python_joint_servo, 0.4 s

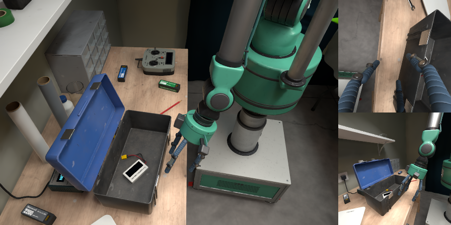R joints -66 25 18 120 59 -12 36, 343 560 55, 32 27 -91, 44 80 40, 92. Torso joints 167. Camera 285 994 798, 13 -66 -74, -98 -19 0
arm.servo_j([-1.144, 0.443, 0.311, 2.101, 1.022, -0.211, 0.631])
arm.gripper.move(0.092)
torso.move(0.167)

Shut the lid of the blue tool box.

arm.servo_j([-1.114, 0.333, 0.195, 2.219, 1.066, -0.102, 0.499])
